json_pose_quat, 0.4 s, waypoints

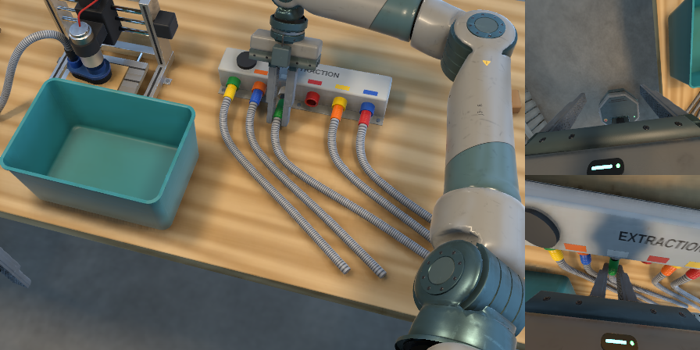R 464 -586 31, -5 50 -86, -100 -9 0, 19. L 633 -1 271, 0 0 -100, 0 -100 0, 128. Camera 181 61 1031, 23 -44 -87, -93 -36 -6
{"right": {"position": [0.464, -0.586, 0.031], "rotation": [0.176, -0.712, 0.652, 0.193], "gripper": 0.019}, "left": {"position": [0.633, -0.001, 0.271], "rotation": [0.001, -1.000, -0.001, 0.001], "gripper": 0.128}}

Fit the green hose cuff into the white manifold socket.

{"right": {"position": [0.466, -0.599, 0.032], "gripper": 0.000}, "left": {"position": [0.633, 0.000, 0.271]}}
